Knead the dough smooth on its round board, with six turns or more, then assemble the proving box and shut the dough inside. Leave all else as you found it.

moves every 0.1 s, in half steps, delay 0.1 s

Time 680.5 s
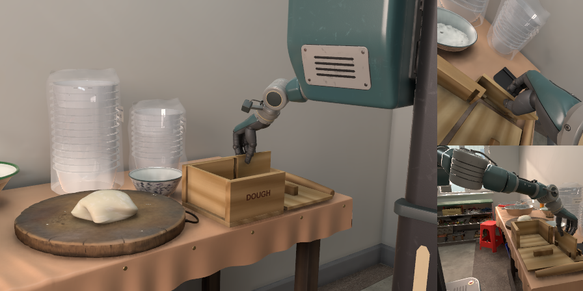C513 R519593624500600500432500573005t516536624i521556625m504555625r487552622l472553610e605521563

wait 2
R499488496
R499472496
R500446498
R500424498
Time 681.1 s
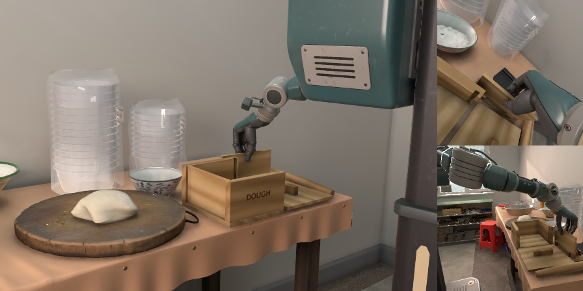C513 R519590623500600500432500573005t516536624i521556625m504555625r488552622l472553610e606520563

R499406496e514460509
R499398494
R502400491500494500500
R501414485498484500500
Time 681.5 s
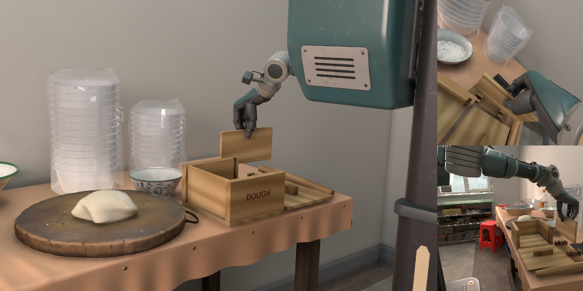C513 R519569623500600501431499573005t516536624i521556625m504555625r488551622l472553610e610511565

R501446479498474499500
R504478472500468498500
R505496468500464500500
R505500468500462500500
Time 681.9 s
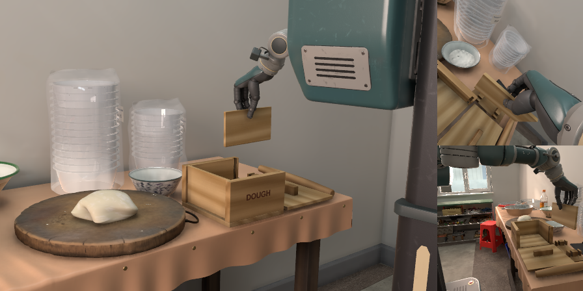C513 R520559620500600500420500560005t516536624i521556625m504555625r488551622l472553610e613508565

R503500470500462500500
R503500470500464498500
R505500470500464498500
R505500468500464500500
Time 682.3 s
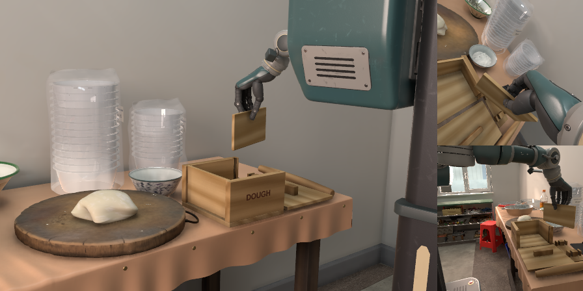C513 R521560613501600500405501532005t516536624i521556625m504555625r488551622l472553610e615507564

R505500468500464500500
R505498470500462498500
R503498470500462498500
R503500469500464500500
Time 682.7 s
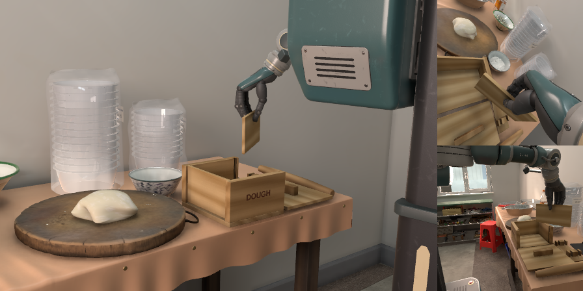C513 R522560607501600501400501508005t516536624i521556625m504555625r488551622l472553610e616508563

R505500468500464500500
R505500468500462498500t499508498r500497498
R503500469498462499500
R503500470498464499500
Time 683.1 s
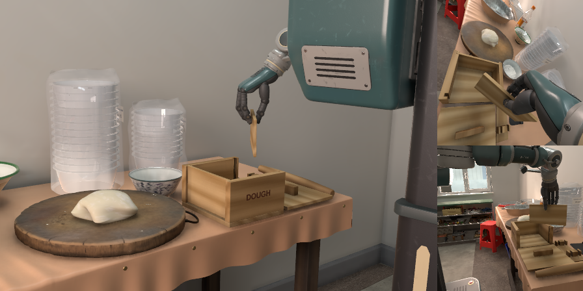C513 R524560600501600501403502476005t516536624i521556625m504555625r488551621l472553610e614509564

R505500470500464498500
R505500468500464500500e489500505
R503500469500464500500
R503500469500464498500
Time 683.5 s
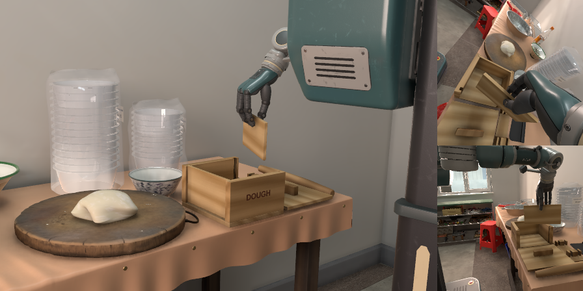C513 R524561595502600501411502454005t516536625i521556625m504554625r487550621l472553610e612510564

R505500468500464498500
R505504470500466498500
R504512472500474500500
R503518477500486500500
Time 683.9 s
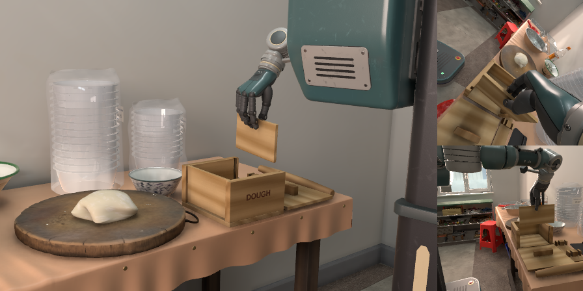C513 R526561589502600502427503432005t516536625i521556625m504554625r487550621l472553610e610511565

R503512485500494500500
hold
hold
hold
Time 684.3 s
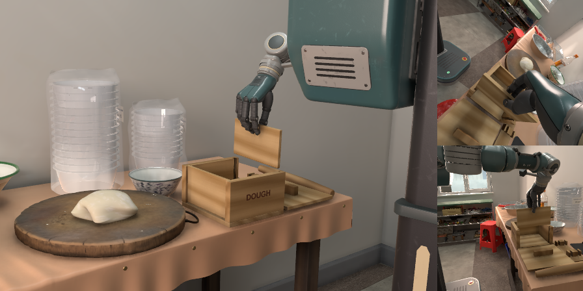C513 R526564586502600502432502427005t516536625i521556625m504554625r487550621l472553610e610512565

R500500498500500498500
R500502500498498499500
R498504500498496499500
R496504501499496496500t498509497r501499500
R498506500
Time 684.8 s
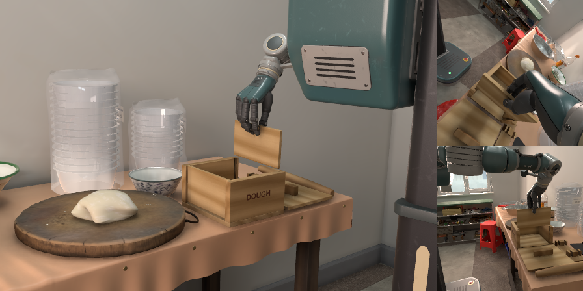C513 R526565586503600500433502426005t516536625i521556625m504554625r487550621l472553610e608513565

R498506500500498500500
R501508498
R501508498500500500500
R500508498
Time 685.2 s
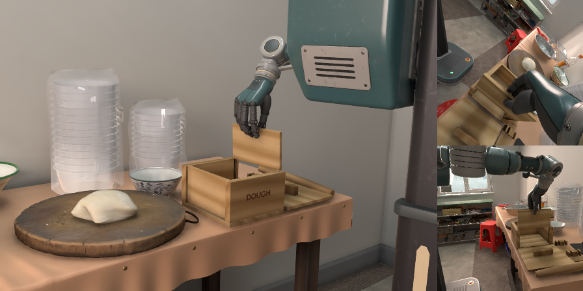C513 R526567587504600500434502425004t515537624i521557625m504555625r488551622l472553610e606514565

R500508498
R499506496
R501504496
hold
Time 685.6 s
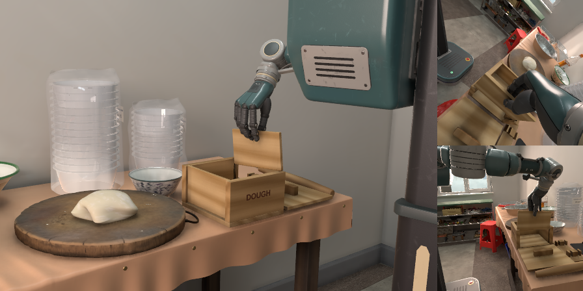C513 R525569587504600500434502425004t515537624i521557625m504555625r488552622l472553610e606514565

hold
hold
R500488498
R500476498t500508497r500497498
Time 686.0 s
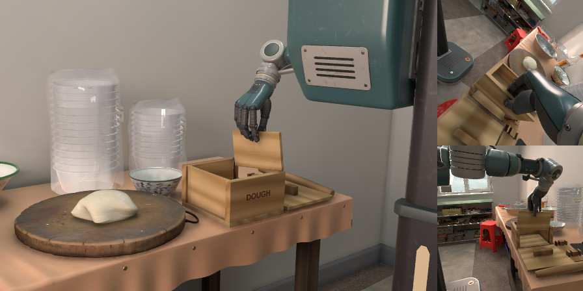C513 R526569587504600500434502425004t515537624i521557625m504555625r488552622l472553610e606514565

R499468496
R499470496
R501482498
R501494498r500499500
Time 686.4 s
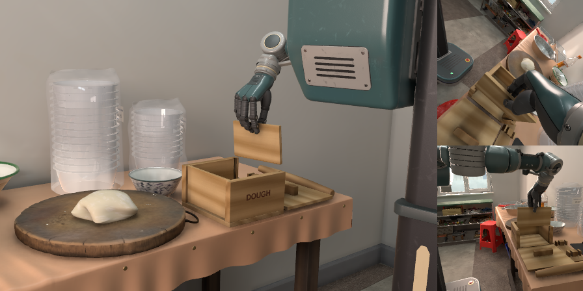C513 R525563587504600500434503425005t515536624i521557625m504554625r488551621l472553610e607513566

hold
hold
R501506496504500507500
R501514496508498515500
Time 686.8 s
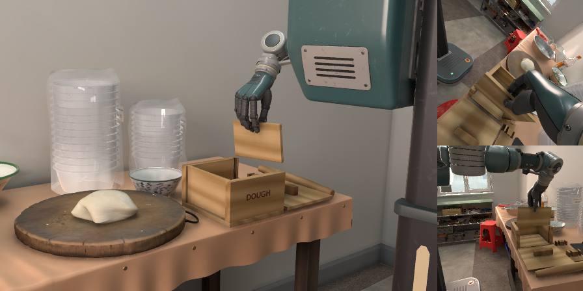C513 R525563587503600500434502425005t515536624i521557625m504555625r487551622l472553610e607513566

R503510495
R501502496501500504500
hold
hold
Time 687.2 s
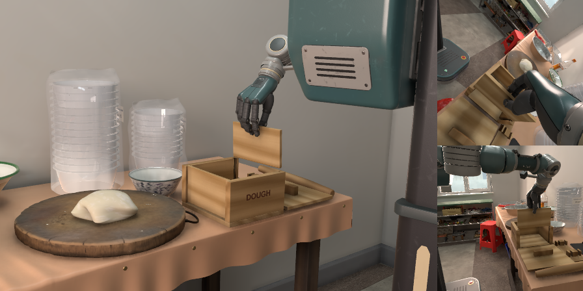C513 R526565587497600503435500424005t515536624i521557625m504555625r487551622l472553610e610513564

Rr501497499
R501500498501502504500
R502502500501502506500
R502504500
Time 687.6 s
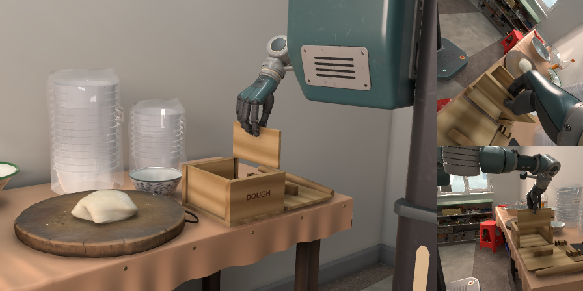C513 R526565587495600503434499425005t515536624i521557625m504554625r488551622l472553610e611513564

R500506498
R497508497
R499508496
R501508496
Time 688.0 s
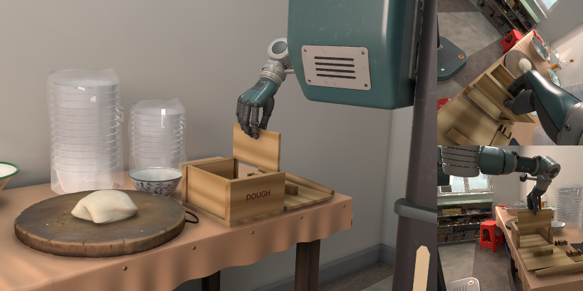C513 R525567587494600503434498425005t516536624i521557625m504554625r488551622l472553610e611513564

R500508498
R500508500
R500506498
hold
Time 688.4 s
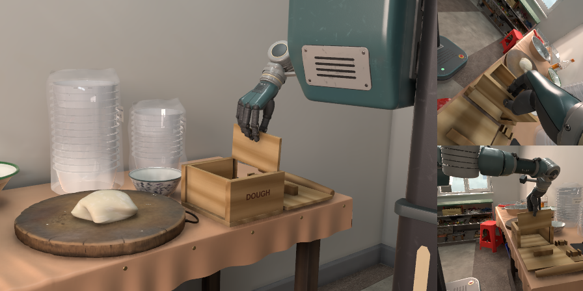C513 R526569587494600503434498425005t516536624i521557625m504554625r488551622l472553610e611514564

R500500498
hold
hold
R500488498
R499476496
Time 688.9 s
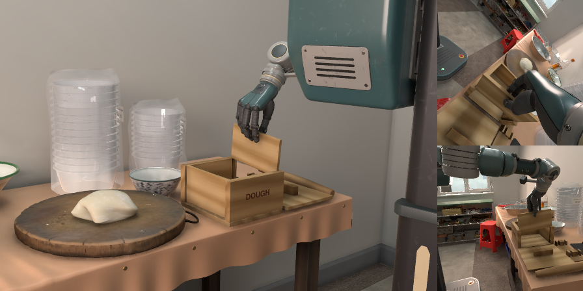C513 R526569587494600503434499425005t516536624i521556625m504554625r488551622l472553610e611514564

R501470496e505484503
R501474496
R500482498
hold
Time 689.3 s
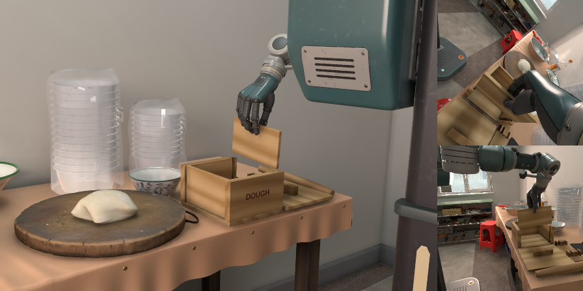C513 R526564587494600503434499425005t516536624i521557625m504554625r488551622l472553610e611512564

hold
hold
R499500496
R500502498500500498500
R498504500497498497500
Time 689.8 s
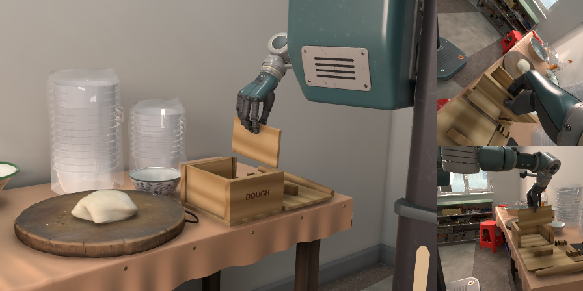C513 R525564587495600503434499425005t516536624i521557625m504554625r488551622l472553610e611512564

R496506501497496497500
R496508501497496497500
R498508500497498497500
R498508499
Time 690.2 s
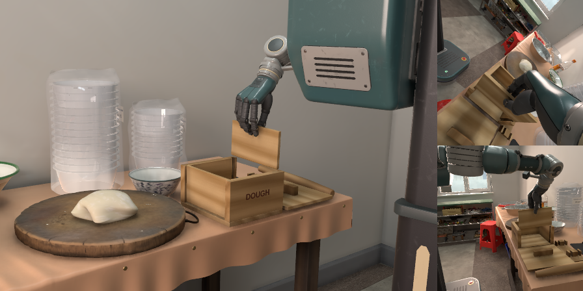C513 R525566588497600500436499423005t516536624i521557625m504554625r488551622l472553610e608513565

R497508497500500498500
R500508498
R501508498
R501508498
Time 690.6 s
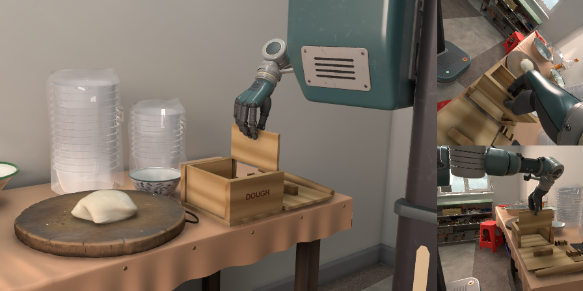C513 R525568588499600500436499423005t516536624i521557625m504554625r488551622l472553610e607514565

R501506498
R499504496
hold
hold
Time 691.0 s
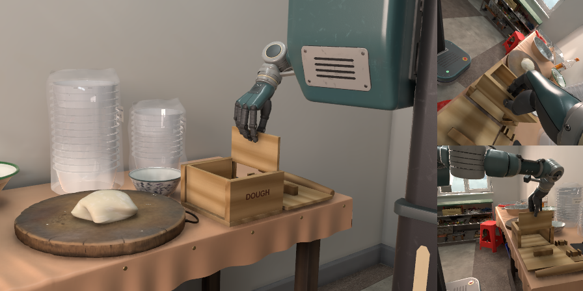C513 R525569588499600500436499423005t516536624i521557625m504554625r488551622l472553610e607515565

hold
R501514498
R501530498
R500544498
R500552498
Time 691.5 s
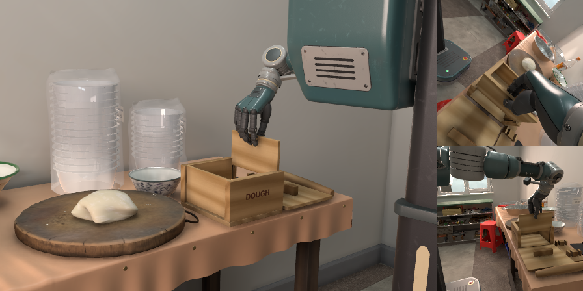C513 R525574588498600500436499423005t516536624i521557625m504554625r488551622l472553610e606517565

R501556498
R501552496
R501542496
R501532498
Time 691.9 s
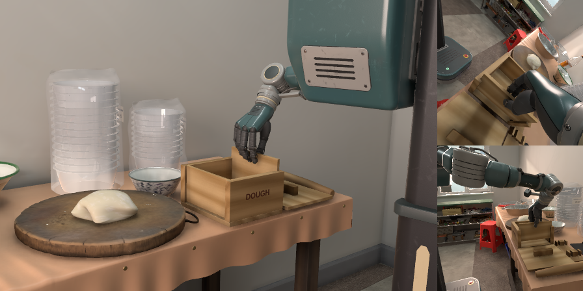C513 R525585588499600499436499423005t516536624i521557625m504554625r488551622l472553610e604521564

R500524498
R500518498
R501510498
hold
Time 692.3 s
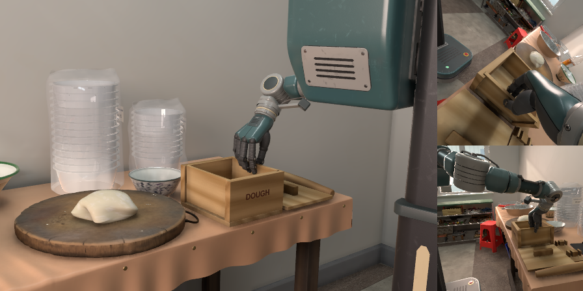C513 R525591588498600499436498423005t516536624i521557625m504554625r488551622l472553610e603523563

hold
Rt499504499i499497499r500499499
Rt501500500i500499500m500499500r500499500
Rt500499500i500501500m500501500r500501500l500501500
Rt500498500i501502500m500502500r500502500l500502500
Rt500498500i500503500m500503500r500503500l500503500
Rt500497500i500503500m500504500r500503500l500504500
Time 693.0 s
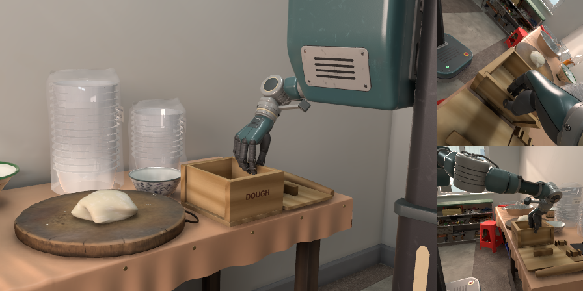C513 R525591588498600500436499423008t516534624i522558626m504556625r488552622l472554610e603523563

R499498496t500494500i500507500m500509500r500508500l500509500
Rt499495500r500508499l499510500
Ri500504500r500509500l499510500
Rr500507500l501506500
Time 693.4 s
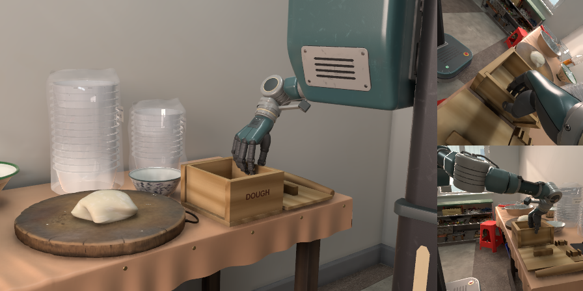C513 R525591588498600500436499423021t515529624i522565626m504564625r488560621l472564610e603523563

hold
hold
hold
hold
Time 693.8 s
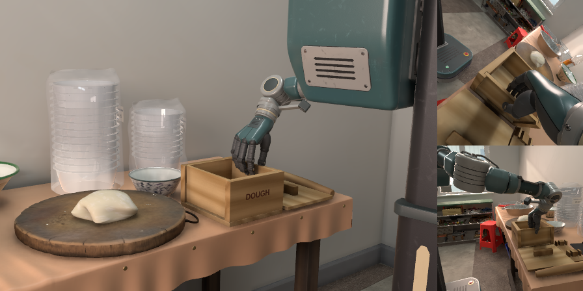C513 R525591588498600500436499423022t515528624i522565626m504565625r488566621l473568610e603523563

hold
R500470498
R495444495t500498500i499502500m500503500r500503500l500502500e508476506
R472434486500502500500t500492500i499508500m500508500r500508500l500508500e496476509
